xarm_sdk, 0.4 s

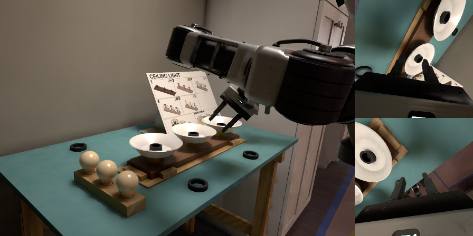R 491 -276 148, 0 0 -100, -26 -97 0, 45. L 442 5 145, 51 30 -80, 65 48 59, 45. Base. Camera -144 591 367, 79 -56 -25, -57 -82 6
right.set_servo_cartesian([491.4, -275.6, 147.8, 179.8, -0.1, -15.1])
right.set_gripper_position(345)
left.set_servo_cartesian([441.7, 5.2, 144.7, 143.6, 2.9, 124.3])
left.set_gripper_position(347)
base.move(0.0, 0.0, 0.0)

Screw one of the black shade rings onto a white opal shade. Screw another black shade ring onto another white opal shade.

right.set_servo_cartesian([466.3, -228.6, 103.7, 179.8, 0.1, 23.7])
right.set_gripper_position(453)
left.set_servo_cartesian([394.1, 87.9, 139.8, 157.7, 5.3, 133.8])
left.set_gripper_position(502)
base.move(-0.1, 0.0, 0.0)
